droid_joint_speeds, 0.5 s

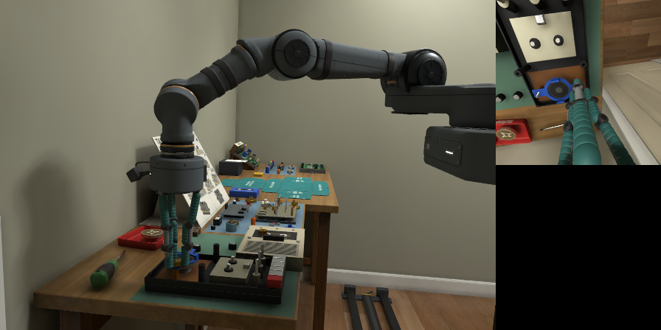R joints 39 -63 78 45 -18 66 152, 641 110 62, 1 0 -100, -58 82 0, 20. Torso joints 856. Base. Camera 399 845 350, 14 -98 -13, -99 -15 3

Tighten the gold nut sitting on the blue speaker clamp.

[0.00, 0.01, 0.00, 0.00, 0.00, 0.00, 0.01, 0.75, 0.000, 0.000, 0.000, 0.000]
